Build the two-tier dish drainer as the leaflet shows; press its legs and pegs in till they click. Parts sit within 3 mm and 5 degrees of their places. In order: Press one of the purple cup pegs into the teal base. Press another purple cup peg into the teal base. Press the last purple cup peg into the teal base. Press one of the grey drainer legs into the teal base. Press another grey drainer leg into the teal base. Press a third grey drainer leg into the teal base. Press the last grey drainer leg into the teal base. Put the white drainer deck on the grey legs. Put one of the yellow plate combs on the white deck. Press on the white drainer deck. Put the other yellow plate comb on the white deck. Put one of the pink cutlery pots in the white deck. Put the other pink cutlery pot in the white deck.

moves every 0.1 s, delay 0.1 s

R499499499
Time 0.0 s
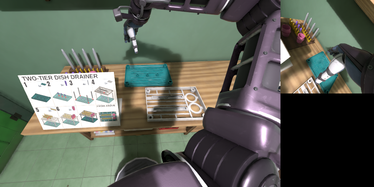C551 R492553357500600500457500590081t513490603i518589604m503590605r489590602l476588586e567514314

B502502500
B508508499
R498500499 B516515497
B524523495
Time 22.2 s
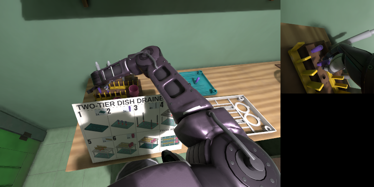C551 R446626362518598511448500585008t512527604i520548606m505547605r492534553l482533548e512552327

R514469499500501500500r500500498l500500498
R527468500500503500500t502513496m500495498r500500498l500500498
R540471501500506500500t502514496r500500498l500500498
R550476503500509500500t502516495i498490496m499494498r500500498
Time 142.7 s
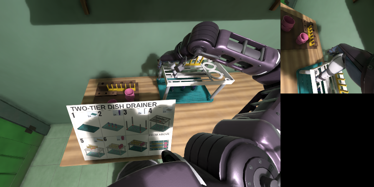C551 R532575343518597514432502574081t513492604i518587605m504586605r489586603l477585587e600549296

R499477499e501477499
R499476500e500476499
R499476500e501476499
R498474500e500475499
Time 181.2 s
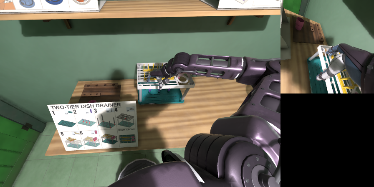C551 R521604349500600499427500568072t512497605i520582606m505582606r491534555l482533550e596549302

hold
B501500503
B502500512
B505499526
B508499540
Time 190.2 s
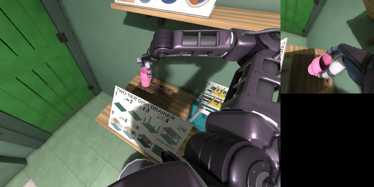C551 R509583352500600500467500595050t512504605i520566605m505567605r492535548l482534544e582536314

hold
hold
R498499499
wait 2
R499499500
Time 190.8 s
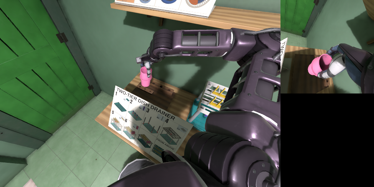C551 R508583352500600500467500595050t512504605i520566605m505567605r492535548l482534544e582536314

hold
R499499499
hold
B499500494
B497499484
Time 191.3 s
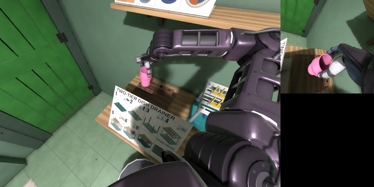C551 R508583352500600500467500595050t512504605i520566605m505567605r492535548l482534544e582536314

B494498472
B492498461
Rt502515499r500501499l500501499 B490498450
B488497441
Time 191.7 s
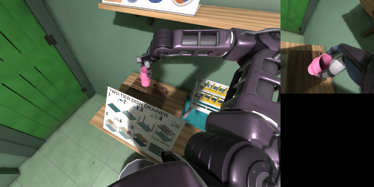C551 R508583352500600500467500595050t512504605i520566605m505567605r492535548l482534543e580536315

B486497433
B485497427
B483497421
Rt500514500 B483496418
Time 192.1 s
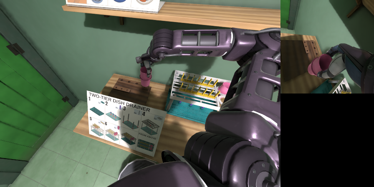C551 R508583352500600500467500595050t513504605i520567605m505567605r492536547l482535543e579536316

B482496416
B483497418
B483497419
B485497423
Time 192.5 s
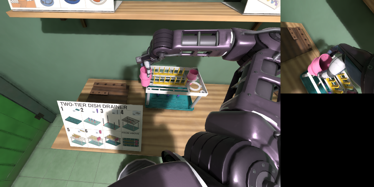C551 R508583352500600500467500595050t513504605i520566605m505567605r492536547l482535543e578536316

B486497430
B487497436
B488497445
B491497455
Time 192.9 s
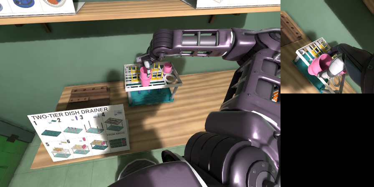C551 R508583352500600500467500595050t513504605i520566605m505567605r492536547l482535543e579536316

B493498466
Rt499514499 B495499477
B497500489
hold
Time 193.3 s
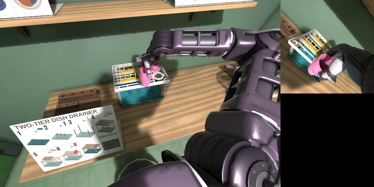C551 R508582353500600500467500595050t512504604i520566605m505567605r492536547l482535543e581536314

hold
hold
hold
hold
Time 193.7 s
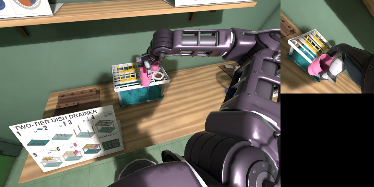C551 R508583352500600500467500595050t512504604i520566605m505567605r492536547l482535543e582536314

hold
hold
R500494500
R502489502500501500500t502514500
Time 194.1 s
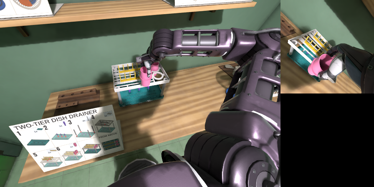C551 R508582353500600500467500595050t512504604i520566605m505567605r492536547l482535543e582535314

R506483507500503500500
R512481513500505500500
R520483523500509500500
R527488532500513500500
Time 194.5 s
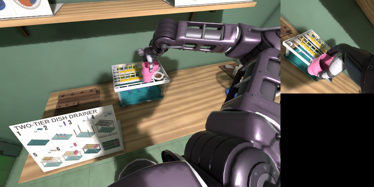C551 R512576356500600500472500596051t513503604i520566605m505567605r492536547l482535543e583535313

R531499538500516500500
R532509541501516500500
R529518541501516499500
R526524539501516499500e493505507
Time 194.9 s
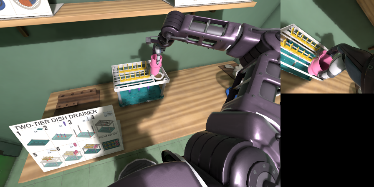C551 R525578373500600500494500600050t513503604i520566605m505567605r492536547l482535543e583537313

R520530535501516499500e488503510
R514534530501515500500e487506511
R508533522501511500500t500515499
R504530514501508500500
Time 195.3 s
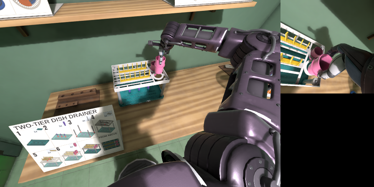C551 R531588385500600500512500599050t513504604i520566605m505567605r492536547l482535543e580538316

R501522507
R500514502
R499506499
hold
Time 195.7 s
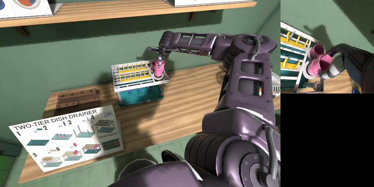C551 R532597388500600500517500598050t513504604i520566605m505567605r492536547l482535543e577541318

hold
R500500499
hold
R500500500
R500501501
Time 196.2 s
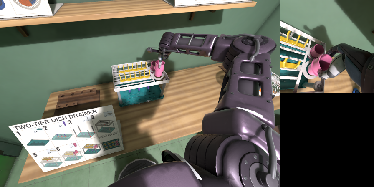C551 R532597388500600500517500599050t513504604i520566605m505567605r492536547l482535543e577541318

R499504501500500501500
R499506500
R499510500
R500515499
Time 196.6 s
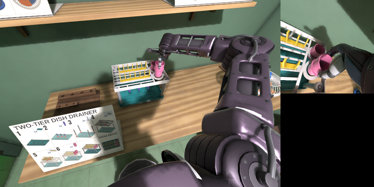C551 R532599389499600500517500599050t513504604i520566605m505567605r492536547l482535543e577542319

R500519499
R499520498
R499519498
R499518498
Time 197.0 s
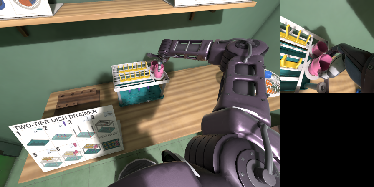C551 R532607389499600500517500599050t513504604i520566605m505567605r492536547l482535543e576545319

R499516499
R499511499
R499506499
hold
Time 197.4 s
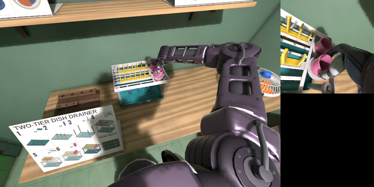C551 R532612389499600500517500599050t513504604i520566605m505567605r492536547l482535543e575547320

hold
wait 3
R500499498
R501499498
hold
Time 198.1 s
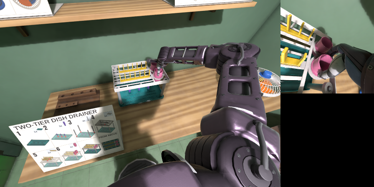C551 R533613389499600500517500598050t513504604i520566605m505567605r492536547l482535543e575547320

hold
Rt500514500m500493498
hold
Rt500511500i499495499m500495498
Rt500504500i500498500m500498500
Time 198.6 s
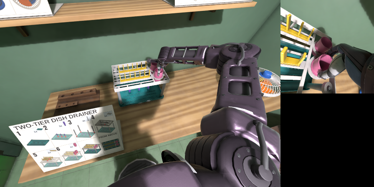C551 R533613389499600500517500598051t512503604i520566605m505567605r492536547l482535543e575547320

Rt500499500i500501500m500501500
Rt500497500i500503500m500503500
Rt500495500i500505500m500505500
Ri500510500m500509500r500500503l500499503
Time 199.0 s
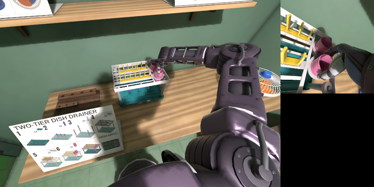C551 R533613389499600500517500598056t513501604i520569605m505569605r492536547l482535543e575547320

Rt500501500i500507500r500499503
Rt500503500m500504500r500498506l501498505
Rt500499500i500505500m500505500r500500503l500499502
R499494499t500498500i500504500r500500503l500500501
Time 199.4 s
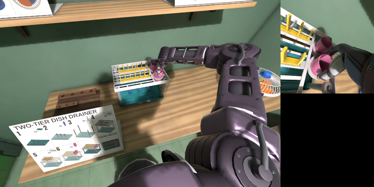C551 R533613389499600500517500599064t513500604i520577605m505577605r492534552l482533547e575547320

R499487498r500500502l500500501
R500476498
R502467496t500497500i500503500m500503500r500500502
R506457493l500500501e511484491
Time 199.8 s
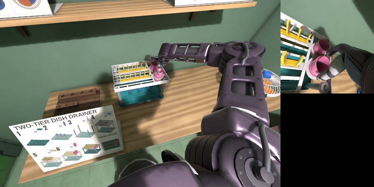C551 R533605388499600500517500599072t512497604i520581605m505581605r492534554l482533548e577545319

R510451488r500500501l500500501
R517448483i500501500l500500501
R523452479l501500501
R529463477
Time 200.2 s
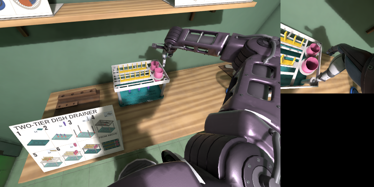C551 R538588384499600501517499598076t512495604i520584605m505583605r492534555l482533549e582540314

R531477476
R528494478
R523507482499500499500
R515513488
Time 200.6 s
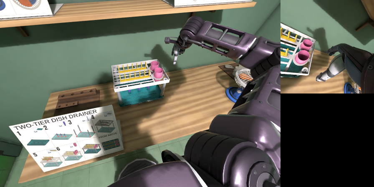C551 R549581376499600501517499599076t512495604i520584605m505583605r492534555l482533549e592542305

R507512494
R501508498
hold
R499500499
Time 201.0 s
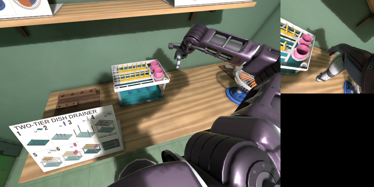C551 R552585374500600500517500598076t512495604i520584605m505583605r492534555l483533549e596546302

hold
hold
hold
hold
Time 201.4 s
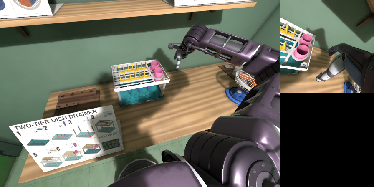C551 R552585374500600500517500598076t512495604i520584605m505583605r492534555l483533549e596546302

hold
hold
hold
hold
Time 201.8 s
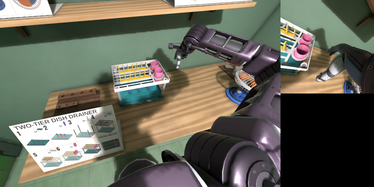C551 R552585374500600500517500598076t512495604i520584605m505583605r492534555l483533549e596546302

done
